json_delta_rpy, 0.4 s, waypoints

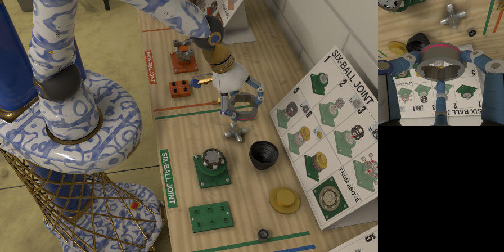R 466 241 190, 36 21 -91, 4 97 24, 71, tips 0 -45 146, 39 21 146, -35 20 146. Base. Camera 659 -390 867, -32 56 -77, 87 50 0

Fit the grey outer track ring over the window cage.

{"arm": {"position": {"x": -10.5, "y": -55.8, "z": -15.0}, "rotation": {"roll": -1.0, "pitch": 2.5, "yaw": -5.6}, "grip": 0.40, "thumb": {"thumb_x": 1.0, "thumb_y": 22.9, "thumb_z": -5.0}, "index": {"index_x": -26.8, "index_y": -20.9, "index_z": -10.0}, "middle": {"middle_x": 16.9, "middle_y": -14.2, "middle_z": -6.0}}, "base": {"forward": 0.0, "left": 0.2, "turn_left": 0.0}}
